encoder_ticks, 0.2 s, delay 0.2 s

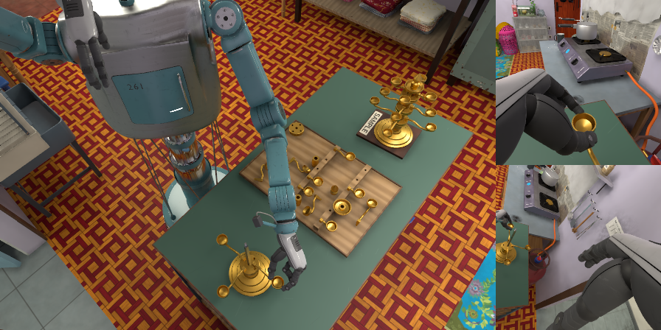R joints 148 20 -80 107 -69 100 -89, 287 -30 1455, 0 0 -100, 100 0 0, 96, tips 15 -12 123, 21 106 124, 4 106 125. L joints 34 18 -15 66 18 -38 62, 664 266 975, 45 -52 -73, -77 -64 -3, 17, tips 15 -24 124, 15 -67 125, 6 -45 63. Torso joints 445. Base. Camera 909 209 1939, -54 3 -84, 15 99 -7
3728,2277,1139,3269,1268,3186,1031,96,15,-12,123,21,106,124,4,106,125,2432,2250,1880,2797,2254,1614,2752,17,15,-24,124,15,-67,125,6,-45,63,445,0,0,2048

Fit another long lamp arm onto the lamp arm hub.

3728,2277,1139,3269,1269,3185,1030,96,15,-12,123,21,106,124,4,106,125,2434,2244,1880,2784,2249,1624,2752,2,16,-43,119,18,-48,120,6,-45,63,445,0,0,2048
